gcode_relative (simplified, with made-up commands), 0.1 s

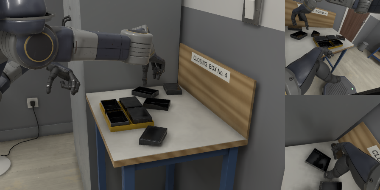R 621 165 77, 0 0 -100, 86 51 -1, 84, tips 15 -3 124, 24 96 125, 6 97 125, -10 40 66, -22 39 60. L 244 199 80, -38 -69 -62, -88 48 0, 77, tips 15 -1 124, 24 -92 125, 6 -92 125, -10 -40 66, -21 -39 60. Base. Camera -38 -952 514, 45 81 -37, 88 -48 1

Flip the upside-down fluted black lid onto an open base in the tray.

T1 G91 G1 X0.0 Y0.0 Z0.0 A0.0 B0.0 C0.0 S84.2
T2 G91 G1 X0.0 Y0.0 Z0.0 A0.0 B0.0 C0.0 S77.3
